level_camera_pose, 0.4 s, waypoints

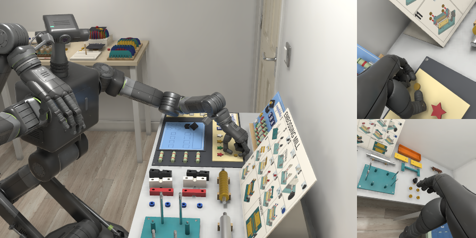R -293 420 866, 0 100 0, 89 0 -45, 96, tips 15 -12 123, 21 106 124, 4 106 125, -13 107 122, -28 104 102. L 203 815 1335, -1 100 -1, -87 0 50, 12, tips 17 -27 106, 18 -66 108, 6 -44 74, -10 -40 66, -21 -39 59. Base. Camera 818, -1 44 90, 100 2 0
R427605467500600500589500455096t500500500i500500500m500500500r500500500l500500500 L551704584499600499413500550012t500500500i500500500m500500500r500500500l500500500 B500500500

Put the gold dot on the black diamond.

L551705584499600500413500550012t500499500i500501500m500500501
